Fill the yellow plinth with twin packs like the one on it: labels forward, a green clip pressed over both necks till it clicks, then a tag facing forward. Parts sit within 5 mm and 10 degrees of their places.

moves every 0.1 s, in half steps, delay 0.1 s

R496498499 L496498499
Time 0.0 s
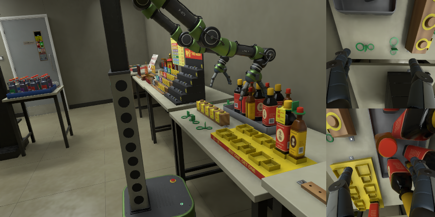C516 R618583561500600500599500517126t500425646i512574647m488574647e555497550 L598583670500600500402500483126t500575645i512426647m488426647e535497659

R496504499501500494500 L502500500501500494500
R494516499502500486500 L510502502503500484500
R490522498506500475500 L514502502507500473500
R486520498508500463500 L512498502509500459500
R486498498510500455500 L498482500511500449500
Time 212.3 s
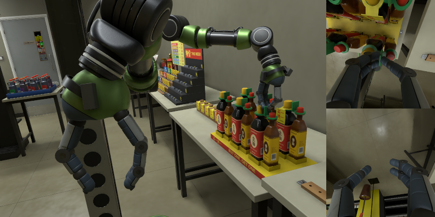C516 R475540322503598479600499510041t500470645i512529647m488529646e479517414 L588562450497599513527514405000t500507644i512492646m488492646e512484501

L496532501
L495538503
L492542506t500469478i500527485m500527484
L492542508
hold
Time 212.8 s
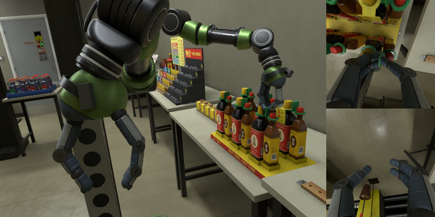C516 R474539322503598479600499510041t500470645i512529647m488529646e479517414 L589563448498599513527513405000t500506643i512491645m488491645e515479499

hold
hold
hold
hold
L489526512
L489516512
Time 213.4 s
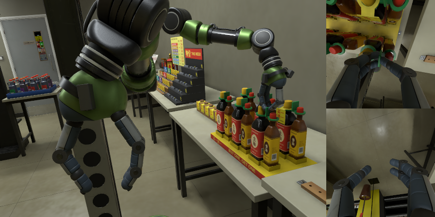C516 R474540321503598479600499510041t500470645i512529647m488529646e479517414 L589563448498599513527513405000t500505642i512490645m488491645e515478499

L491506512
R503498503 L491498510
L494494509
L492492506
hold
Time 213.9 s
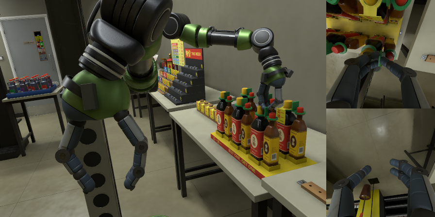C516 R475540321503598479600499510041t500470645i512529647m488529646e479518414 L588562449497599513527514405000t500506642i512491645m488491645e513483500

hold
hold
hold
L498496501t500476485i500521489m500522489
Lt500491496i500508497m500508497
L498480501t500501500i500499500m500499500
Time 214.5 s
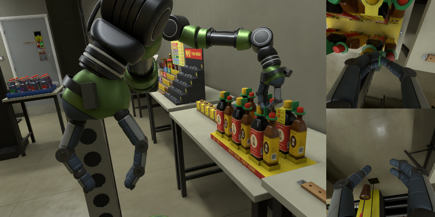C516 R475539322503598479600499510041t500470645i512529647m488529646e479517414 L588562450497599513527514405000t500506643i512491646m488491646e512484501

L496460501498500499500t500502500i500498500m500498500
L498430501490500497500t500502499i500498499m500498499
L495412503485500496500
L494416507479500494500t500503501i500498501m500498501
L494432507481500495500t500504502i500498501m500498501
